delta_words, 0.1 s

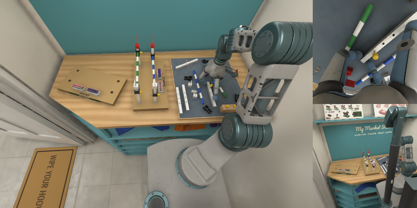R 309 642 521, 0 100 0, -100 0 -5, 26, tips 0 -23 158, 124 0 138, 0 23 157, -124 0 139. Base. Camera 674, 0 87 50, 100 0 0

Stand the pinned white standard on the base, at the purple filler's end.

R right 1 down 5 open 1t500500500i500500500m500500500r500500501 B500500500
